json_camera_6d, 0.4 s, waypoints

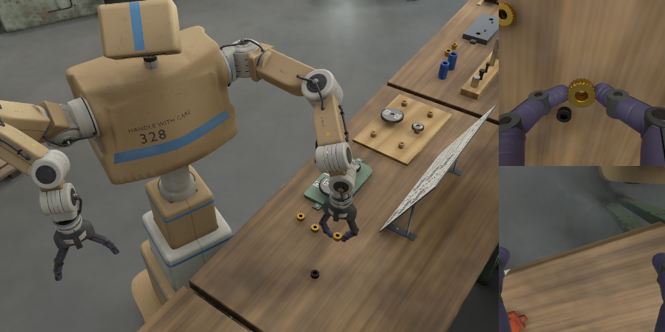R -406 242 1334, 6 72 69, 87 -38 32, 126, tips 0 -74 146, 0 74 147. L 252 199 1523, 6 72 69, 90 25 -35, 20, tips 0 18 146, 0 -18 146. Base. Camera 1308, -6 -72 -69
{"right": {"position": [-0.406, 0.242, 1.334], "rotation": [-0.496, -0.580, 0.646, 0.866, -0.383, 0.321], "gripper": 0.126, "thumb": [0.000, -0.074, 0.146], "index": [0.000, 0.074, 0.147]}, "left": {"position": [0.252, 0.199, 1.523], "rotation": [0.426, -0.646, 0.634, 0.903, 0.255, -0.347], "gripper": 0.020, "thumb": [0.000, 0.018, 0.146], "index": [0.000, -0.018, 0.146]}, "base": [0.000, 0.000, 0.000]}

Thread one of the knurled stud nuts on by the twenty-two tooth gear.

{"right": {"position": [-0.407, 0.243, 1.334], "rotation": [-0.496, -0.579, 0.647, 0.866, -0.384, 0.320], "gripper": 0.126, "thumb": [0.000, -0.074, 0.146], "index": [0.000, 0.074, 0.147]}, "left": {"position": [0.251, 0.200, 1.522], "rotation": [0.426, -0.648, 0.632, 0.902, 0.255, -0.347], "gripper": 0.005, "thumb": [0.000, 0.006, 0.141], "index": [0.000, 0.001, 0.139]}, "base": [0.000, 0.000, 0.008]}
